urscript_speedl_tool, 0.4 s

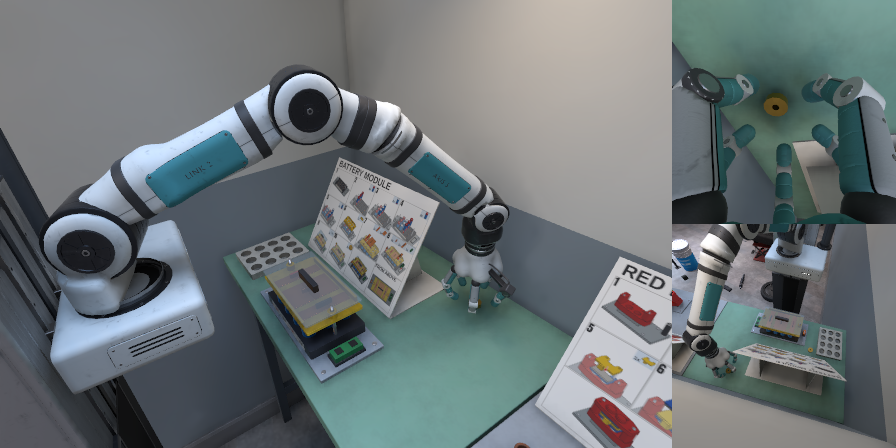R 265 605 687, 4 98 18, -80 -7 59, 70, tips 0 -50 147, 39 -13 147, 23 32 147, -23 32 147, -38 -12 147. Base. Camera 656, -5 49 87, 100 10 0

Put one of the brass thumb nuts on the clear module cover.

speedl(in_tool([-0.019, -0.005, 0.012, 0.09, 0.25, -0.36]), a=5)
rq_move(182)
set_thumb([0.000, 0.034, 0.000])
set_index([-0.016, 0.005, 0.000])
set_middle([-0.010, -0.012, 0.000])
set_ring([0.010, -0.012, 0.000])
set_little([0.015, 0.004, 0.000])
set_base([0.000, 0.000, 0.000])
